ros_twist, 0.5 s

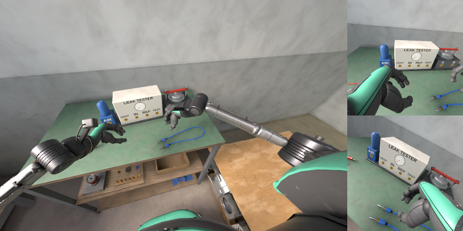R 481 -111 950, -4 25 -97, 98 19 1, 26, tips 15 26 124, 24 67 125, 6 68 125, -10 40 66, -21 39 59. L 438 102 986, 17 -62 -76, -96 -26 0, 27, tips 15 -26 124, 23 -68 125, 6 -68 125, -10 -40 66, -21 -39 60. Base. Camera 104 -22 1383, 70 -20 -69, -26 -96 1

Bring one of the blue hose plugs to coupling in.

right_twist: {linear: {x: 0.006, y: -0.003, z: -0.060}, angular: {x: -0.35, y: -0.09, z: 0.04}}
right_gripper: {position: 0.027}
right_thumb: {thumb_x: 0.000, thumb_y: 0.000, thumb_z: 0.000}
right_index: {index_x: 0.000, index_y: 0.000, index_z: 0.000}
right_middle: {middle_x: 0.000, middle_y: 0.000, middle_z: 0.000}
right_ring: {ring_x: 0.000, ring_y: 0.000, ring_z: 0.000}
right_little: {little_x: 0.000, little_y: 0.000, little_z: 0.000}
left_twist: {linear: {x: -0.031, y: 0.029, z: -0.001}, angular: {x: 0.00, y: 0.00, z: -0.20}}
left_gripper: {position: 0.028}
left_thumb: {thumb_x: 0.000, thumb_y: 0.000, thumb_z: 0.000}
left_index: {index_x: 0.000, index_y: 0.000, index_z: 0.000}
left_middle: {middle_x: 0.000, middle_y: 0.000, middle_z: 0.000}
left_ring: {ring_x: 0.000, ring_y: 0.000, ring_z: 0.000}
left_little: {little_x: 0.000, little_y: 0.000, little_z: 0.000}
cmd_vel: {linear: {x: 0.000, y: 0.000}, angular: {z: 0.000}}
